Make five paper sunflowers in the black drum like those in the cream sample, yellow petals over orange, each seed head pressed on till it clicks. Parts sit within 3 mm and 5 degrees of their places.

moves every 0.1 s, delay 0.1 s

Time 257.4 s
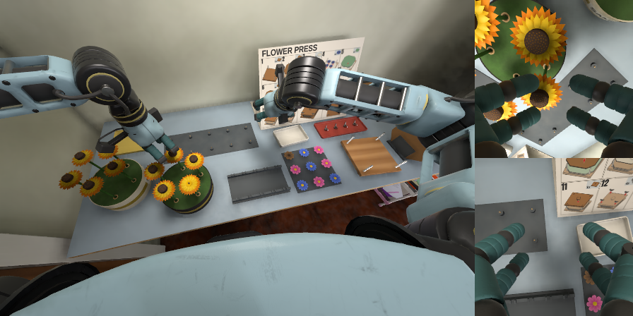C560 R526593347493584555599500512058t519463631i519537631m481537631r481463631e603556296 L445594312501600499424501565025t519521609i519480610m481479609r481520609e386527265

L474506557502526500500
L472512551502525500500
L469520541502525501500
L467526534502525501500
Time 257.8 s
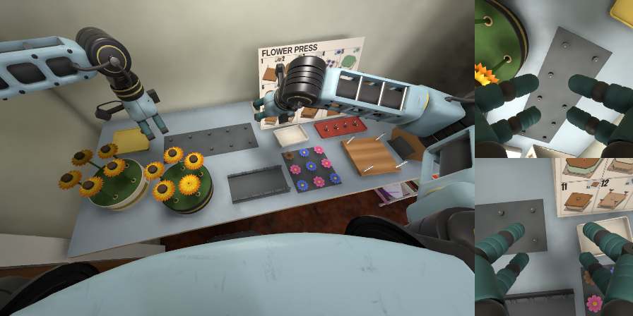C560 R526592346493584555599500512058t519463631i519537631m481537631r481463631e603556296 L437596331501600499445502583024t519520609i519479610m481480609r481520609e390530271

L466531528502526501500
L466533526501526500500
L466533525501526501500
L466534525501525501500
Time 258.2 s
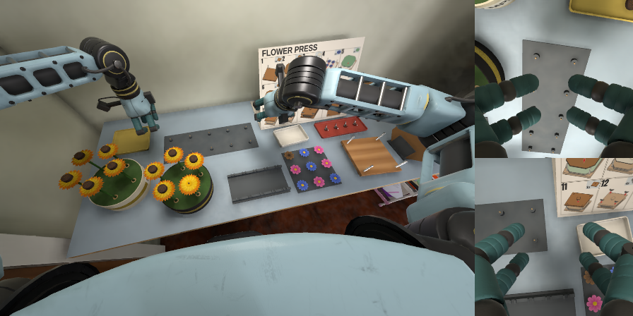C560 R526592346493584555599500512058t519463631i519537631m481537631r481463631e603556296 L427604341501600499470501595024t519520609i519479610m481480609r481520609e391535275

L466534525502525501500
L466534524502525500500
L466534524502526500500
L466533524501526501500
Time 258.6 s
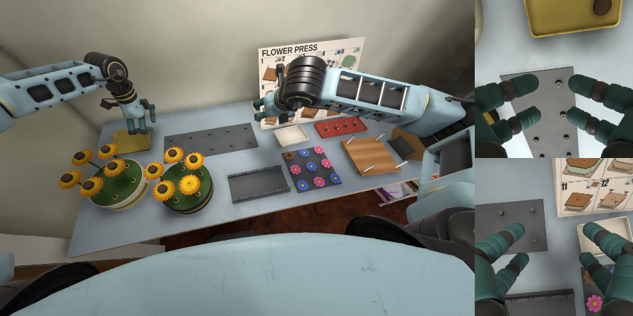C560 R526592346493584555599500512058t519463631i519537631m481537631r481463631e603556296 L416615350501600499497501600024t519520609i519479610m481480609r481520609e394542279

L467533524501525501500
L469531523501523501500
L475525518501519501500
L482518513502514501500
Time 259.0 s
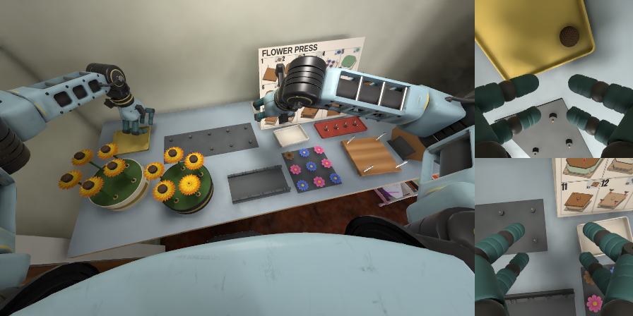C560 R526592346493584555599500512058t519463631i519537631m481537631r481463631e603556296 L405626358501600499525501597024t519520609i519479610m481480609r481520609e400551284

L489511507
L495505502501504501500
hold
L500500499
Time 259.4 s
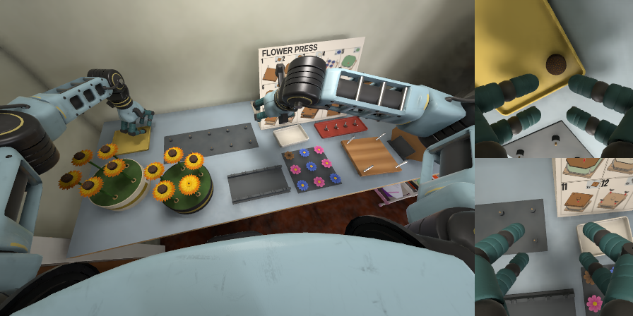C560 R526592346493584555599500512058t519463631i519537631m481537631r481463631e603556296 L401630361500600500536500593024t519520609i519479610m481480609r481520609e405555287

hold
hold
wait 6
L501499498501501499500t500495500i500506500m500505500r500495500
L502500498
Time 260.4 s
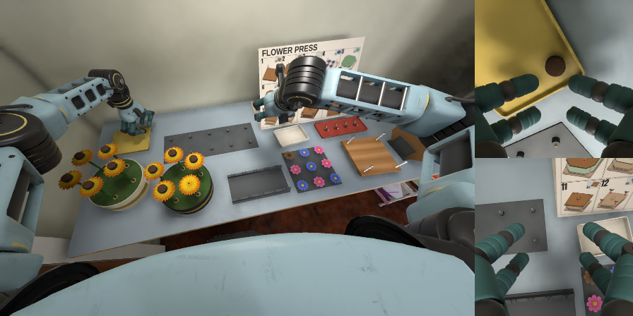C560 R526592346493584555599500512058t519463631i519537631m481537631r481463631e603556296 L401631361500600500537500593024t519520609i519479610m481480609r481520609e405556287

L502501498t500495500m500505500r500495500
L501502498t500495500i500506500m500505500r500495500
L501504499t500495500i500505500m500505500r500495500
L500505499t500495500i500505500m500505500r500495500
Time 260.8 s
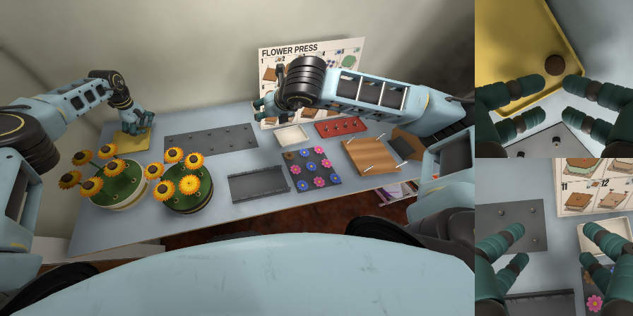C560 R526592346493584555599500512058t519463631i519537631m481537631r481463631e603556296 L401631361501600500537500593012t519514609i519485610m481485609r481515609e405556287

L501506499t500495500i500506500m500505500r500495500
L500506498t500495500i500505500m500505500r500495500
L500507498t500495500i500505500m500505500r500495500
L500507498i500504500m500505500r500495500
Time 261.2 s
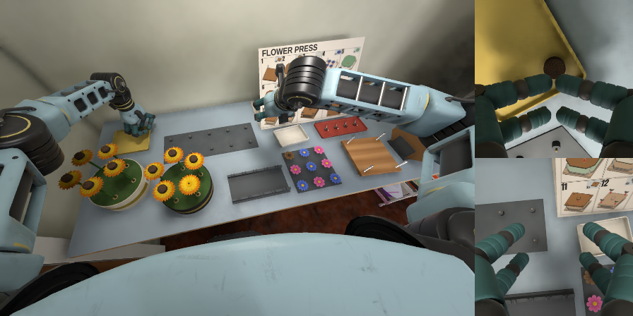C560 R526592346493584555599500512058t519463631i519537631m481537631r481463631e603556296 L401633361501600500538500593000t519508609i519492610m481490609r481509609e406557287

L501507498t500499499i500502498m500501499r500499499
L501506498t500498498i500504497m500502498r500497498
L501504499t500497498i500504497m500502498
L500502499
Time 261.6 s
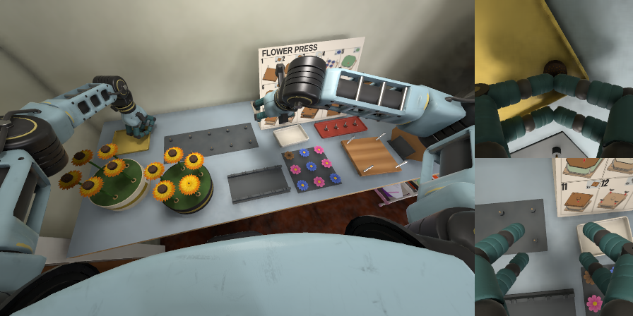C560 R526592346493584555599500512058t519463631i519537631m481537631r481463631e603556296 L401636361501600500537499593000t519506609i519493610m481493609r481507609e406558287

L499501499i500504498
L497501498
L495501498t500498499i500503498
L493500498t500497497i500506496m500505497r500496497
